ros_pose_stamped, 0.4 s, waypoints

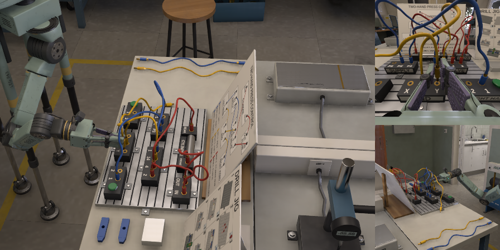R 774 -155 100, 81 56 -17, 56 -83 0, 12. Base. Camera 1672 -865 1199, -48 56 -68, 77 64 -2
pose: {position: {x: 0.7740, y: -0.1554, z: 0.1005}, orientation: {x: -0.730, y: -0.226, z: -0.616, w: 0.191}}
gripper: {position: 0.0117}
base: {forward: 0.0000, left: 0.0000, turn_left: 0.000}

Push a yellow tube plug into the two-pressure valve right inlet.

pose: {position: {x: 0.7744, y: -0.1541, z: 0.0834}, orientation: {x: -0.729, y: -0.223, z: -0.617, w: 0.194}}
gripper: {position: 0.0000}
base: {forward: 0.0001, left: -0.0002, turn_left: 0.000}
